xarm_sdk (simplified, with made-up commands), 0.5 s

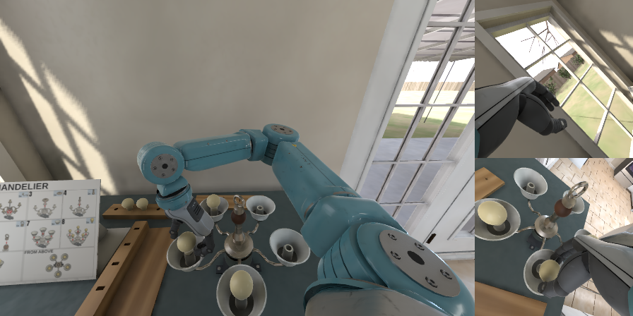R 414 -219 195, 39 17 -91, -82 -38 -42, 52, tips 15 13 125, 21 81 125, 4 80 125. L 534 472 699, 57 0 -82, -82 0 -57, 30, tips 16 -24 124, 21 -69 125, 4 -69 125. Base. Head -54 25. Camera 162 -75 539, 53 -74 -42, -81 -58 0
right.set_servo_cartesian([413.7, -218.9, 194.7, -154.9, -0.1, -65.5])
right.set_gripper_position(462)
right.move_thumb(15.3, 13.3, 124.7)
right.move_index(21.1, 80.6, 125.3)
right.move_middle(4.4, 80.4, 125.2)
left.set_servo_cartesian([534.4, 472.4, 699.2, -145.1, -0.2, -89.9])
left.set_gripper_position(262)
left.move_thumb(15.6, -24.5, 124.4)
left.move_index(21.0, -69.0, 125.5)
left.move_middle(3.7, -69.1, 125.4)
base.move(0.0, 0.0, 0.0)
head.move(-54.5, 25.0)

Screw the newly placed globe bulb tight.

right.set_servo_cartesian([415.1, -219.7, 195.3, -154.9, 0.1, -30.3])
right.set_gripper_position(461)
right.move_thumb(15.4, 13.3, 124.8)
right.move_index(21.1, 80.4, 125.3)
left.set_servo_cartesian([534.4, 472.3, 699.4, -145.0, -0.2, -89.9])
left.move_thumb(15.6, -24.6, 124.4)
left.move_middle(3.8, -69.2, 125.3)
base.move(0.1, 0.2, 0.0)
